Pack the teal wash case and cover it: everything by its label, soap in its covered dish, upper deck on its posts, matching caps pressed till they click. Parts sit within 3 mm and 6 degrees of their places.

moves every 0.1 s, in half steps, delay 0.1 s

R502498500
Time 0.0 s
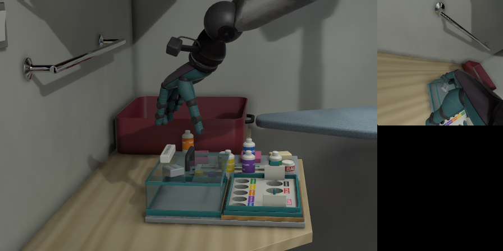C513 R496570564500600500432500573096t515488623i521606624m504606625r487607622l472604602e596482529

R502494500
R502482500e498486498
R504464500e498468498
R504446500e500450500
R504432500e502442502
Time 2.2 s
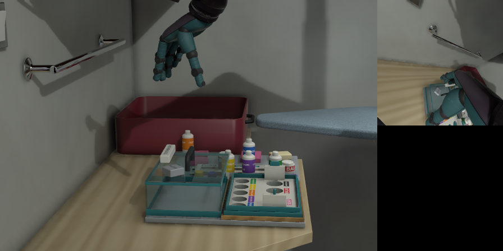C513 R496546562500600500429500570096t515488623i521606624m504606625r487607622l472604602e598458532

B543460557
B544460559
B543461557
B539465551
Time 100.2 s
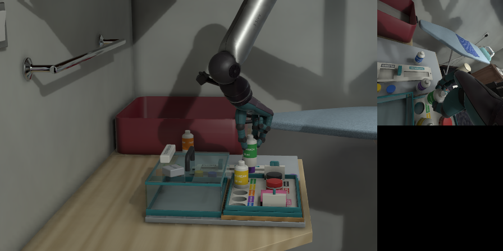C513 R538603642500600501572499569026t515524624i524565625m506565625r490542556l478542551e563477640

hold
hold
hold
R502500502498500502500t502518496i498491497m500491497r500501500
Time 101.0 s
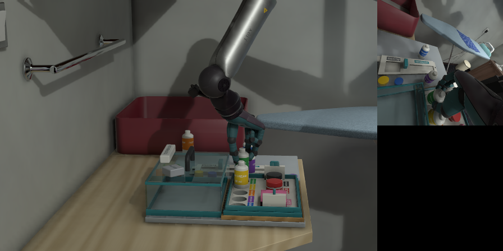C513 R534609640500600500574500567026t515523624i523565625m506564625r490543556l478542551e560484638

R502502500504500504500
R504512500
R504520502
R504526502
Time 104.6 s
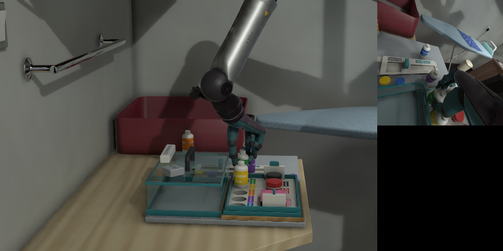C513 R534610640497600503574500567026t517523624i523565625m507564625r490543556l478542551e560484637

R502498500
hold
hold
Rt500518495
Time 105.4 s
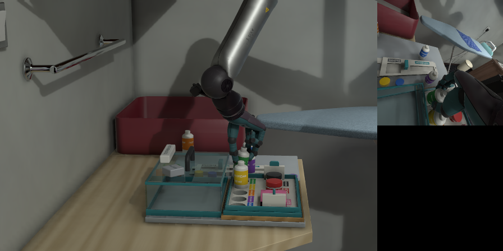C513 R534609640497600503574500567026t516524625i523565625m506564626r490543556l478542551e560483637

R496502502493500476500
R496502502493500474500t499518495i499492498
R500502500495500480500
R502500500
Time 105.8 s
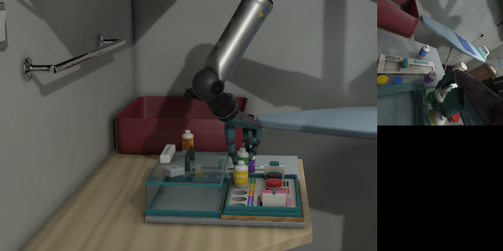C513 R534609640506600501574495567026t516524625i523565625m506564626r490543556l478542551e559488638

hold
hold
hold
R500500502502500498500
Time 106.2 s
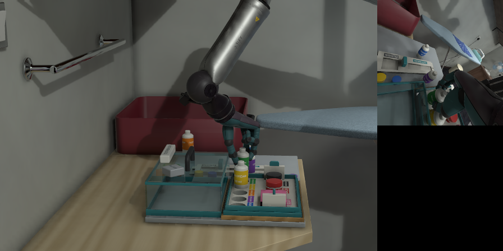C513 R534609639513599499574491567026t515524624i523565625m506565626r490543556l478542551e559490638

R498504504504500498500
R500512504
R500520502502500498500
R502526502
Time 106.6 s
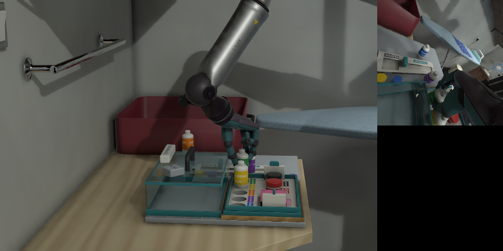C513 R534611640514599500573489567026t515524624i523565625m506565626r490543556l478542551e558492637

R502526502
R502522500m500490496
Rt504515497i499491498m500487495
hold
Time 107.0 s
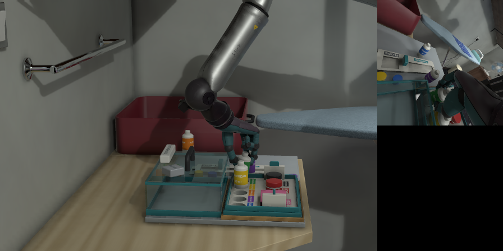C513 R534613640515599501574488567026t511526623i523566625m505568626r490543556l478542551e557495637

hold
Rt505515497m500488496
hold
R500504502
R500494502
R500484502
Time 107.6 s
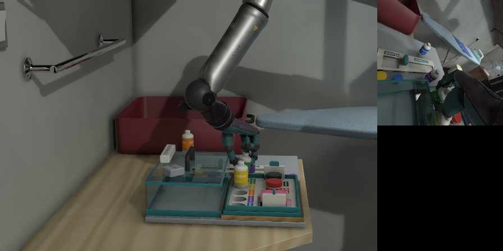C513 R534613640515599501573488567026t512526623i523566625m505568626r490543556l478542551e557495637

R500476500
R502474500
R504478500t501518495i499493498m501491496
hold
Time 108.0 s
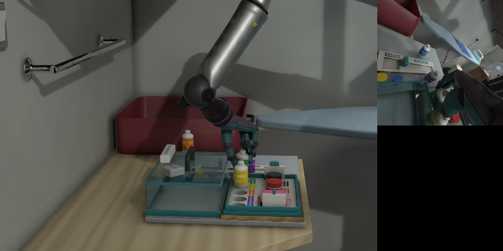C513 R533611640515599501573489567026t515524624i523565625m505566626r490543556l478542551e558493637

hold
Rt499518495m500491497
hold
R502496502
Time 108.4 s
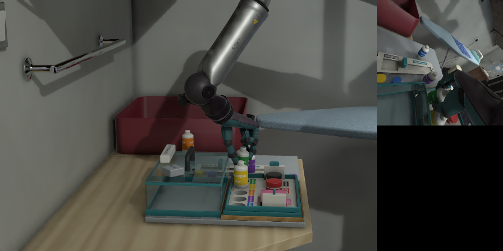C513 R534609640515599501573488567026t514524624i524565625m506566626r490543556l478542551e558492637

R502484502
R506466506
R523442515500500498500
R545428530498500494500e527430521
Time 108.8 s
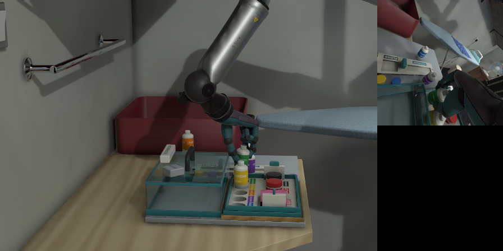C513 R534607640515599501573488567026t513525624i524565625m506567626r490543556l478542551e559490638

R568434547498500490500
R585456558497500486500
R589494562497500486500
R581530556497500486500
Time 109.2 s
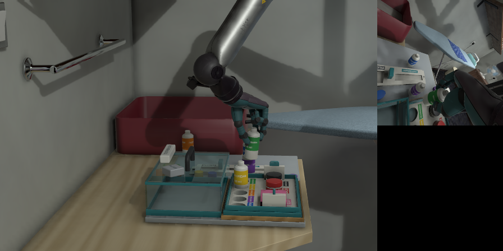C513 R542597646519598500573486567026t513525624i524565625m506567626r490543556l478542551e563479642

R564564541498500490500
R543584528498500492500
R527580517
R512564509
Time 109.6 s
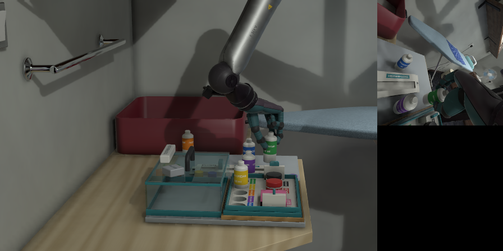C513 R554605654525597498572482567026t513525624i524565625m506567626r490543556l478542551e564483648

R506544504
R504532502
R504522500
R502516500
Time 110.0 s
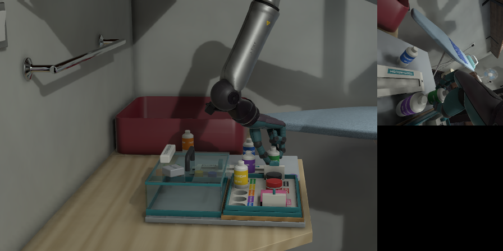C513 R555614655527596498572482567026t513525624i524565625m506567626r490543556l478542551e562491648

R502510500
hold
hold
hold
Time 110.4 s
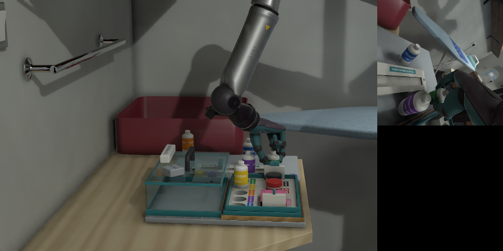C513 R555617655526596498572482567026t513525624i524565625m506567626r490543556l478542551e561493648

hold
R502498502t500509498i500497499m500495498
R502496502t500499500i500499500m500499500
R502494502t500498500i500502500m500502500
R502492500t500496500i499504500m500504500
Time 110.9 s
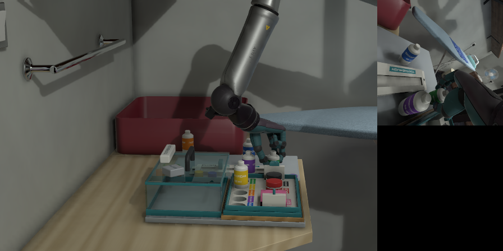C513 R555617655526596498572482567029t512523624i524566625m506567626r490543556l478542551e561493648

R502480500t501491500i500512500m500513499r500499502l500499501
R502466500t502485500i500517500m500516499r500498504l500499503
R502444500500500504500t502490500i500513500m500512499r500499503e512450495
R504430500500500506500r500499506l501498506
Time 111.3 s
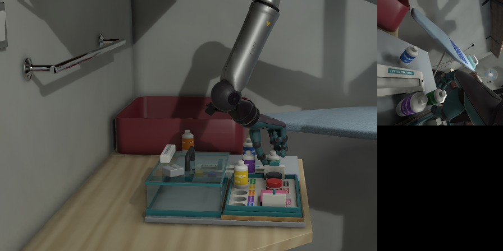C513 R555613655526596498572482567054t514512624i524580626m506581626r490541559l478541553e562491648

R506432500501500516500t501500500m500501500l500500503
R510446500501500526500r500499505l500500503
R510468500502500534500r500500502l501500502
R510490498502500536500r500500502l501499503
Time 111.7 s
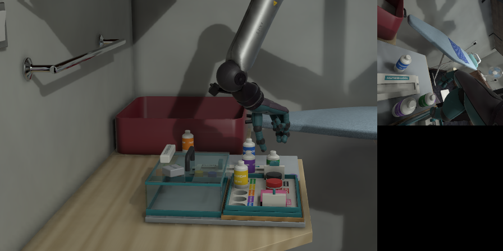C513 R555603655517599499573489567059t515510624i524583626m506584625r490540564l478540557e566479648

R510506498501502530500
R508514498501502520500
hold
R504506500500500506500
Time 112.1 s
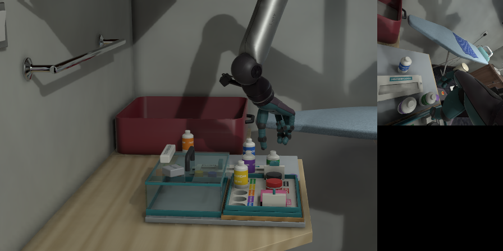C513 R555604654501600499574499567058t515510624i524583626m506584625r490540566l479539560e569472648

hold
hold
hold
hold
R502512502t500505500i500495500m500495500
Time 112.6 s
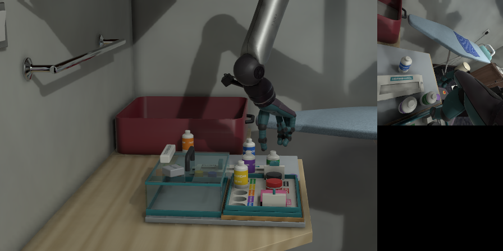C513 R556605654500600500574501567058t515510624i524583626m506584625r490540566l479539560e569472648

R502528502
R502542502t500505500i500495500m500495500
R502548500t500504500i500495500m500495500
R502544500t500504500i500495500m500495500
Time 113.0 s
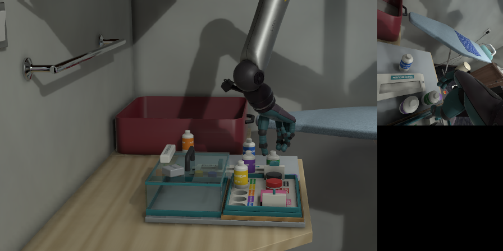C513 R556609654500600500574500567049t515515624i524578626m506579626r490540566l479539560e567475648

R502536500t500504500i500495500m500495500
R502522500t500504500i500495500m500495500
Rt500504500i500494500m500495500
R502504502t500504500i500494500m500495500
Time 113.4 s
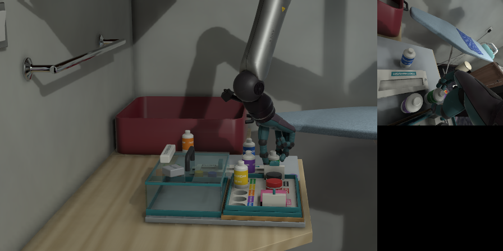C513 R556615654500600500574501567038t515519624i524572626m506572626r490540566l479539560e565481648

Rt500504500i500494500m500495500
Rt500504500i500494500m500495500
Rt500499500i500499500m500494500
Rm500494500
